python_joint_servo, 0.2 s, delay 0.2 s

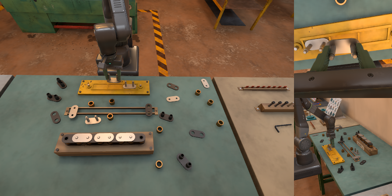R joints -16 9 124 0 47 19, 318 7 99, 1 0 -100, -5 -100 0, 50. Torso joints 441. Base. Camera 837 140 626, -60 5 -80, 2 100 5
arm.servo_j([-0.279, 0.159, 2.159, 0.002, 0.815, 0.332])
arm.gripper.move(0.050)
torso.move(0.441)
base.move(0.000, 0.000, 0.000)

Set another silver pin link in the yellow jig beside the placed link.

arm.servo_j([-0.277, 0.236, 2.229, 0.005, 0.678, 0.266])
arm.gripper.move(0.040)
